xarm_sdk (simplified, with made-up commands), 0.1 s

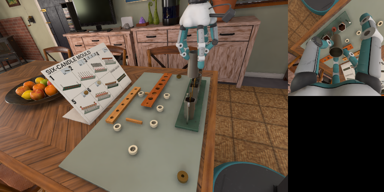R 421 39 279, 0 1 -100, 98 18 0, 35, tips 0 -25 146, 90 -29 145, 15 21 146, -15 21 146, -91 -30 145. Base. Camera 275 525 455, 52 -64 -56, -82 -56 -12
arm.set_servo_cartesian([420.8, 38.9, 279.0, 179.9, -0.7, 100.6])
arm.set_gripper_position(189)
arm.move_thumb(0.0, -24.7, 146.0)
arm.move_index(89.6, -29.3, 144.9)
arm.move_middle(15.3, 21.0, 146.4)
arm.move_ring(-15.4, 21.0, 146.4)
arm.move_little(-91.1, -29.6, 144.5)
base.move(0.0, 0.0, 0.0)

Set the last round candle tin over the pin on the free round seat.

arm.set_servo_cartesian([422.1, 25.7, 230.9, 180.1, 0.0, 100.6])
arm.set_gripper_position(110)
arm.move_thumb(0.0, -17.1, 143.2)
arm.move_index(89.4, -29.1, 145.0)
arm.move_middle(10.4, 14.9, 143.5)
arm.move_ring(-10.6, 15.0, 143.5)
arm.move_little(-90.7, -29.4, 144.7)
base.move(-0.2, -0.2, 0.0)
